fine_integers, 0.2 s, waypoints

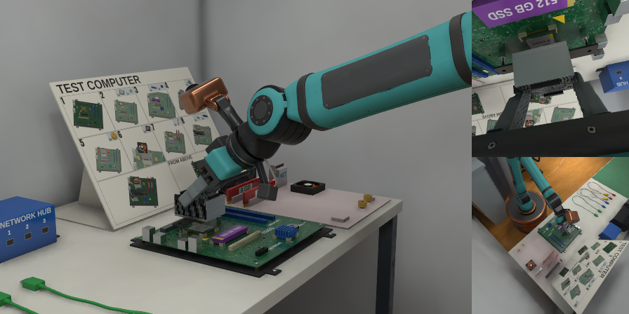R 740 276 77, 64 36 -68, -49 87 0, 56. Camera -272 720 388, 87 -45 -22, -46 -89 -1
74039,27588,7725,-5980,22581,2601,5552

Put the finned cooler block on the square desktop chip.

73993,27601,7650,-5979,22565,2604,4561
